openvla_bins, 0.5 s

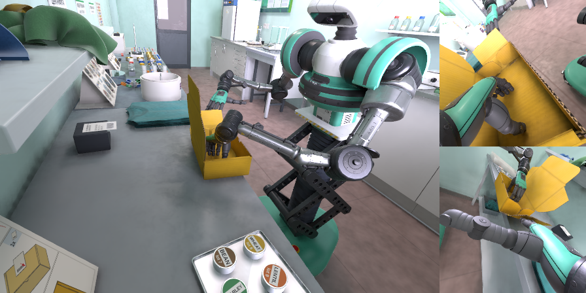R 1 -142 1100, -12 93 35, -25 32 -91, 96, tips 122 1 32, 26 141 101, 4 153 103, -18 144 97, -39 122 87. L -1 48 811, -10 86 50, 27 51 -82, 78, tips 15 0 124, 21 -93 125, 4 -93 125, -12 -94 122, -28 -93 108. Base. Camera 1244, 7 -86 -50

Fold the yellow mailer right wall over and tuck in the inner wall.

101 127 96 114 75 97 255 128 128 128 128 128 128 128 128 128 128 128 128 128 128 128 128 128 128 128 128 128 213 128 128 128 128 128 128 128 128 128 128 128 128 128 128 128 128 128 128
